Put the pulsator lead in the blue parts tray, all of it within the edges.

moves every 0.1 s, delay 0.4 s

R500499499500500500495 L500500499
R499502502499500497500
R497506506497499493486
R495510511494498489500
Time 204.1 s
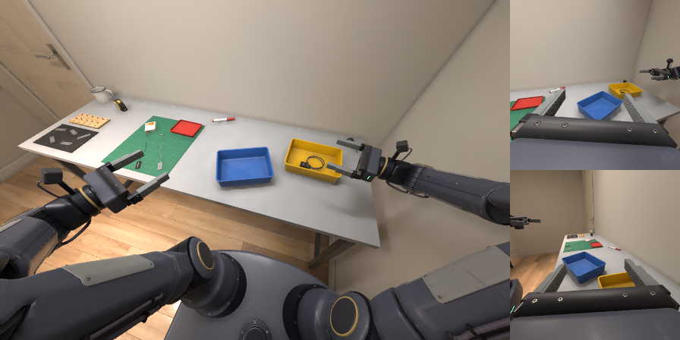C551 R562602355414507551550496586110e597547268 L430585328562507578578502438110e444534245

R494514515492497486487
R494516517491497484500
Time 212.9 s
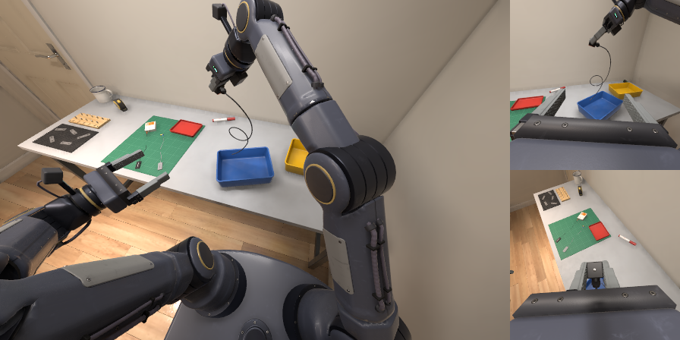C551 R467564384447572545564500577027e530548291 L430585328562507578578502438110e445534245

R504555496497501496500
R504553496497500497500
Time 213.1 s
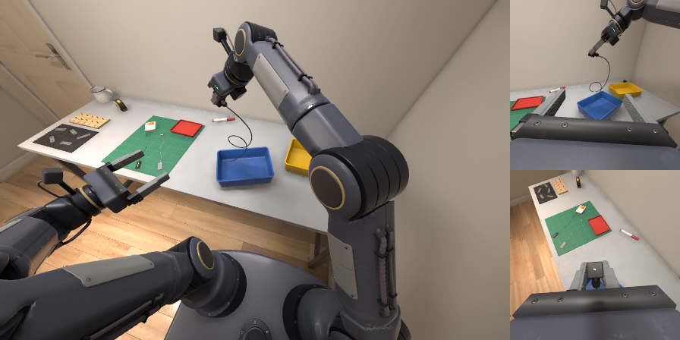C551 R467578383449574543565500576027e531546288 L430585328562507578578502438110e445534245

R504545497498500497500
R503536498498501498500
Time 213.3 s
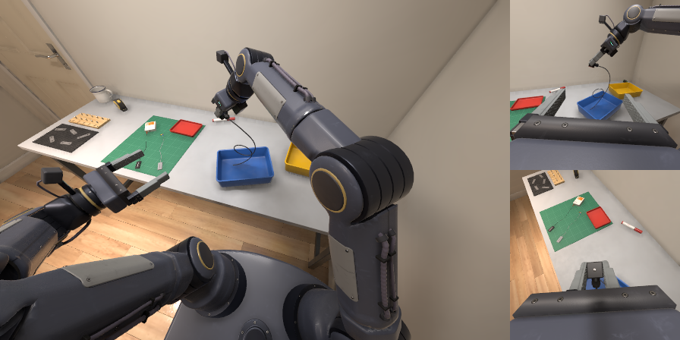C551 R468586383450576542565500576027e530545287 L430585328562507578578502438110e445534245

R501519498
hold
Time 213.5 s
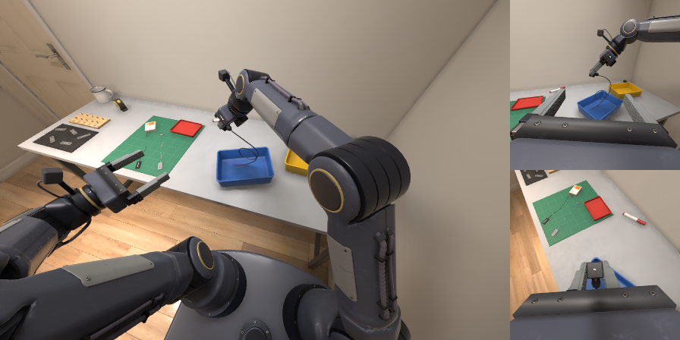C551 R468598382453578541566500575027e530546288 L430585328562507578578502438110e445534245

hold
hold
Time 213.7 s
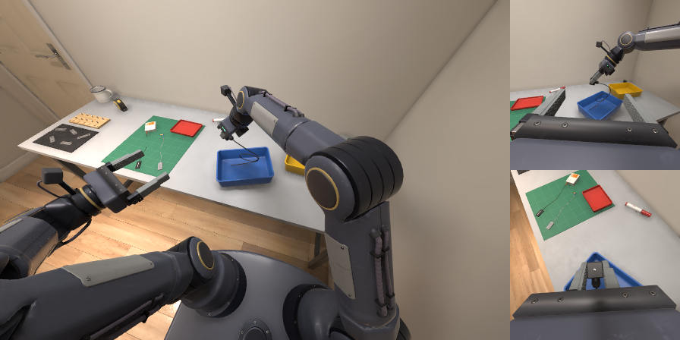C551 R469608382455580540566500575027e529547289 L430585328562507578578502438110e445534245

hold
hold
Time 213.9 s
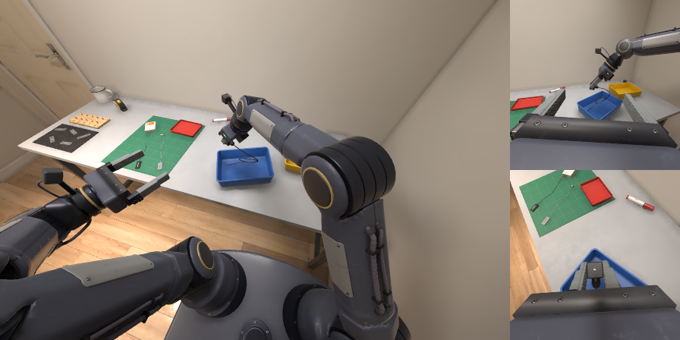C551 R469613382455581539566500575027e528548290 L430585328562507578578502438110e445534245

R502511498499500499500
R504525496498500497500
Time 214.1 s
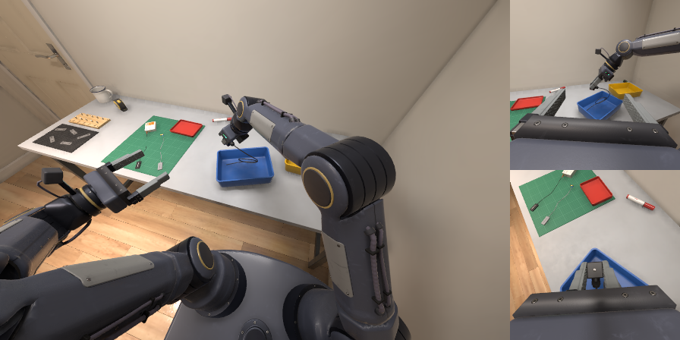C551 R469613382455580539566500575027e528548290 L430585328562507578578502438110e445534245

R505540495497501496500
R506547495497501496500
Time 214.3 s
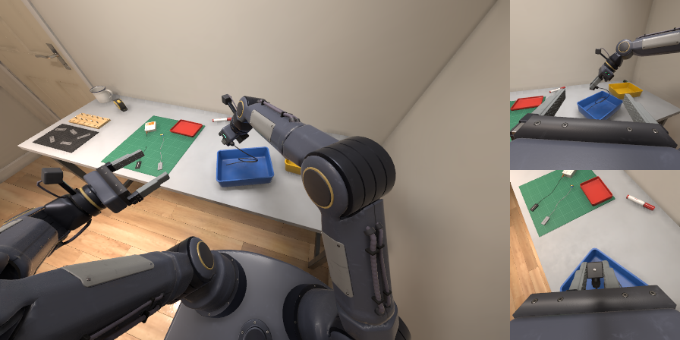C551 R469613382455580539566500575027e528548290 L430585328562507578578502438110e445534245

R507550495497501496500
R506548494497501496500
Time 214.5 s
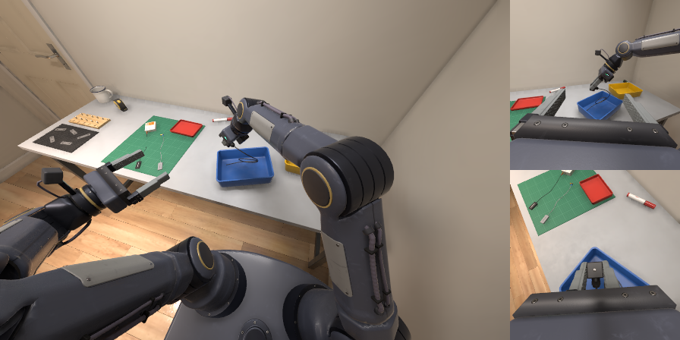C551 R470616382456581538566500575027e528548290 L430585328562507578578502438110e445534245

R505541495
R504535496499500499500
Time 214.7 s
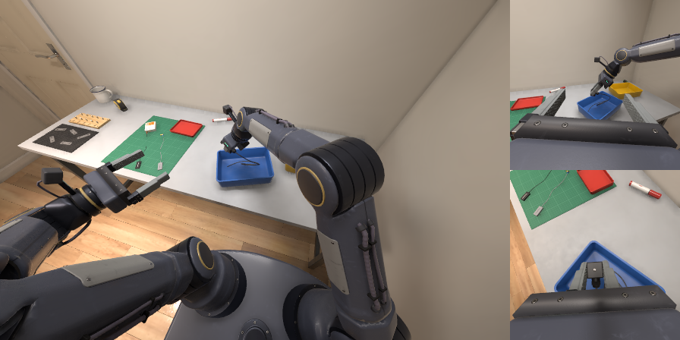C551 R471625381459583537567500574027e527550292 L430585328562507578578502438110e445534245

R503525498
R502519498
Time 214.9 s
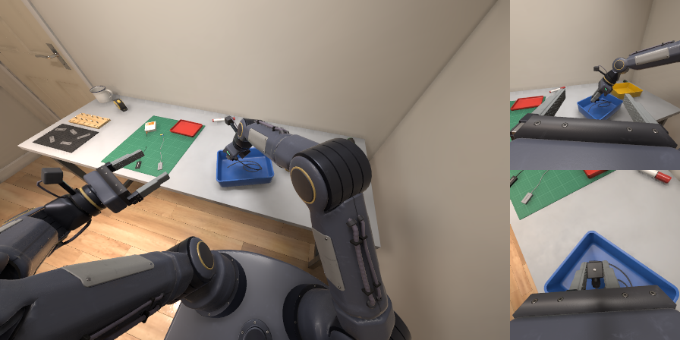C551 R472636380462585535567500574027e525552294 L430585328562507578578502438110e445534245

R501510498
hold
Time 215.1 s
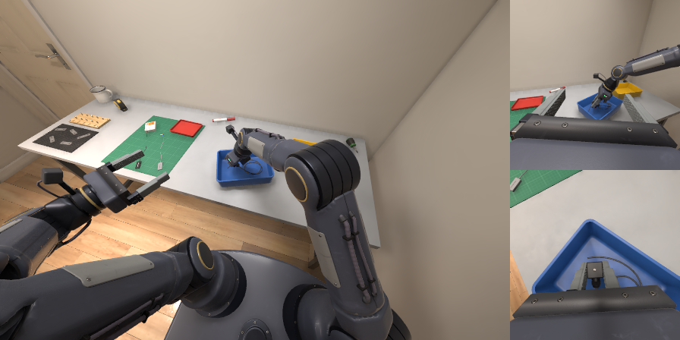C551 R473644379463586534568500574027e524555296 L430585328562507578578502438110e445534245

hold
hold
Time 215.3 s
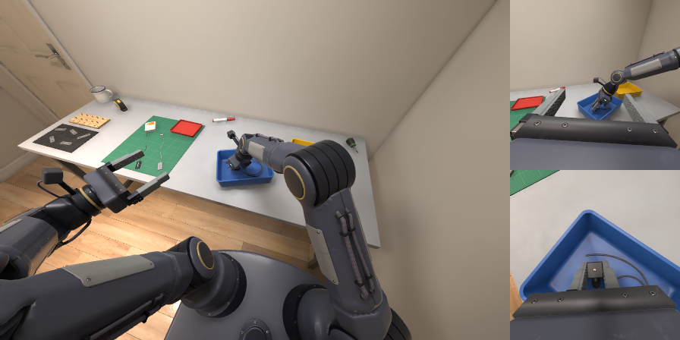C551 R473649379463587534567500574027e523557298 L430585328562507578578502438110e445534245

R501499499500500500519
hold
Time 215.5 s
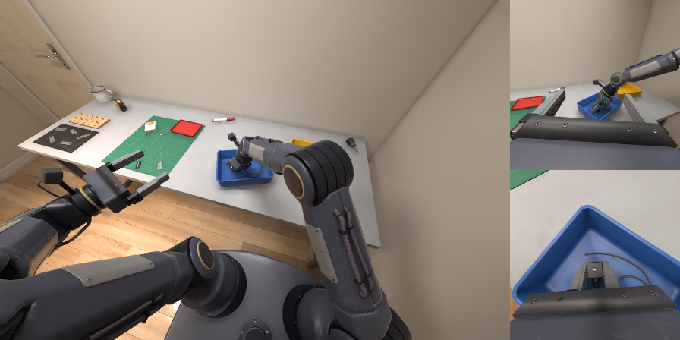C551 R473651379463587534567500574027e523558299 L430585328562507578578502438110e445534245

hold
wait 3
R501493499
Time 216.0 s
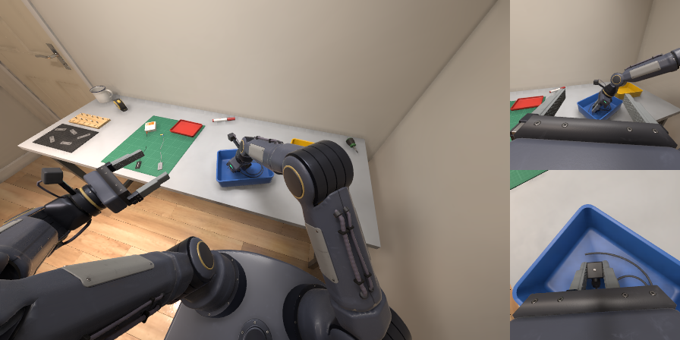C551 R473651379463587534567500574027e523558299 L430585328562507578578502438110e445534245

R501482498
R502469498
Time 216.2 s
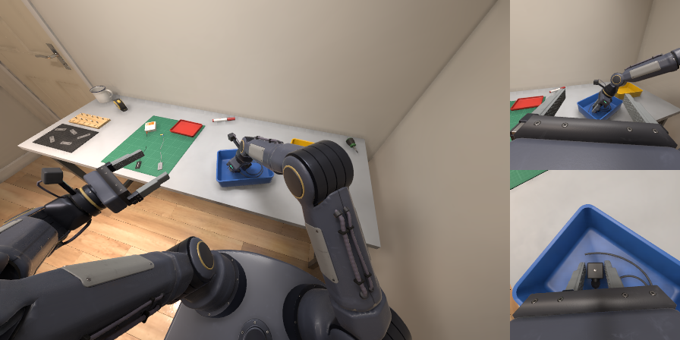C551 R473651379463587534567500574042e523558299 L430585328562507578578502438110e445534245

R503459497
R505452495500500500508
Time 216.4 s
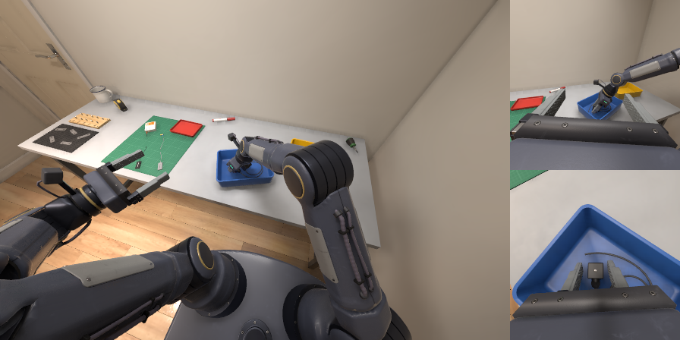C551 R473651379463587534567500574046e523558299 L430585328562507578578502438110e445534245

R508449492
R511449490500500500518
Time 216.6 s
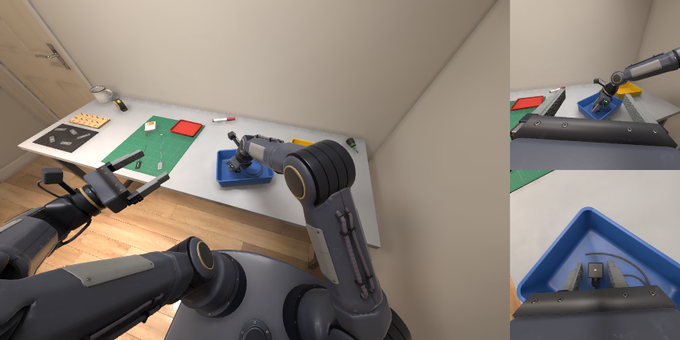C551 R473648378463587534567500574046e524557298 L430585328562507578578502438110e445534245

R512447488
R512451488500500500513
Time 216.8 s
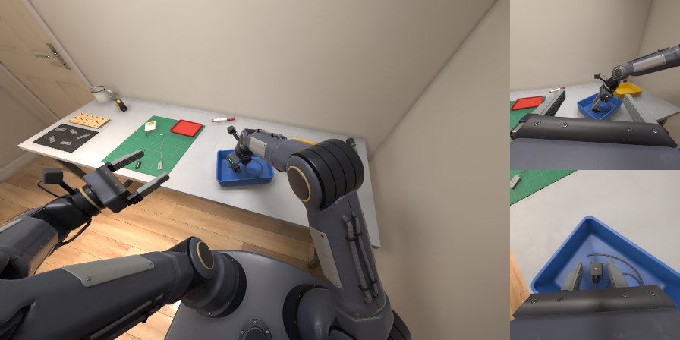C551 R474640378463587534567500574046e525553295 L430585328562507578578502438110e445534245

R510460490
R507472494
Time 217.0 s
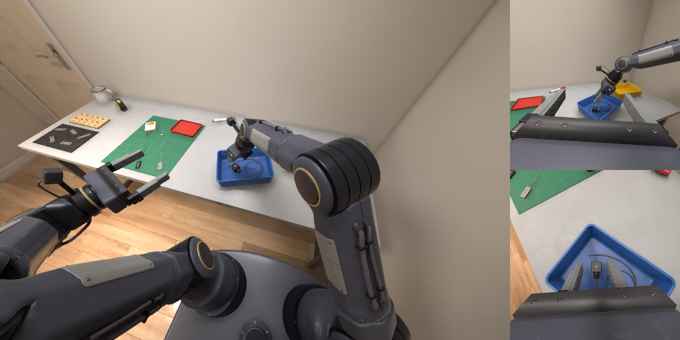C551 R475630377463587534567500574046e527549291 L430585328562507578578502438110e445534245

R503487497
hold
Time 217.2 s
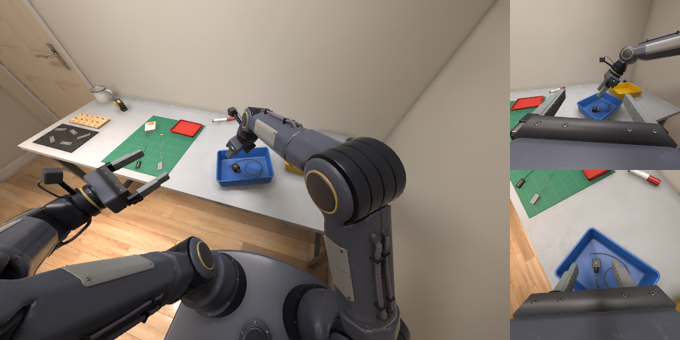C551 R478617374463586534567500574070e530543284 L430585328562507578578502438110e445534245

R501500499
hold
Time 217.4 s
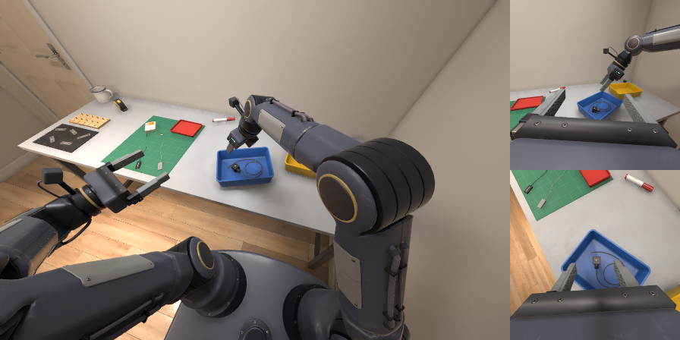C551 R480611373463586534567500574070e531542282 L430585328562507578578502438110e445534245

hold
hold
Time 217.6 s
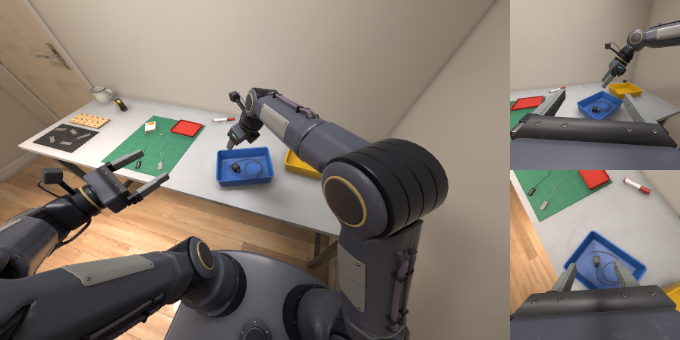C551 R480607372463586534567500574070e532541281 L430585328562507578578502438110e444534245

hold
hold
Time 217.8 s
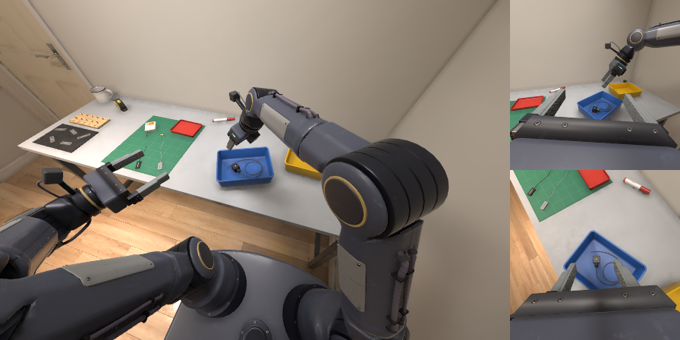C551 R480608372463587534567500574070e532541281 L430585328562507578578502438110e445534245

hold
hold
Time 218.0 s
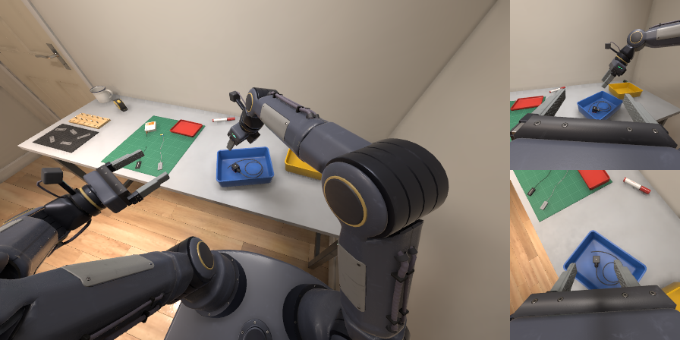C551 R480608372463587534567500574070e532541281 L430585328562507578578502438110e445534245

hold
hold
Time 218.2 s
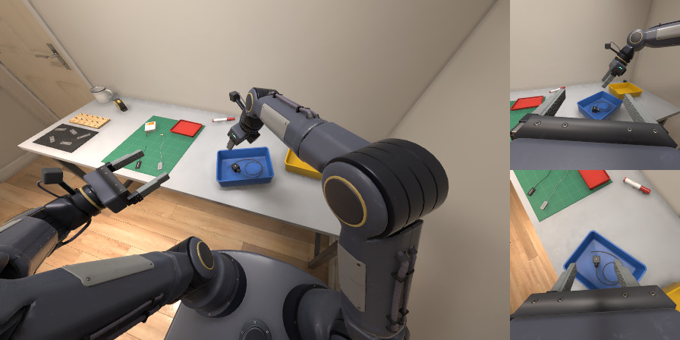C551 R480608372463587534567500574070e532541281 L430585328562507578578502438110e445534245

hold
hold
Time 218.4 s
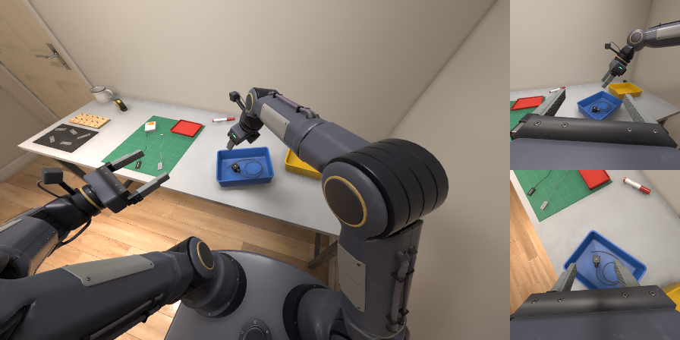C551 R480608372463587534567500574070e532541281 L430585328562507578578502438110e445534245

done
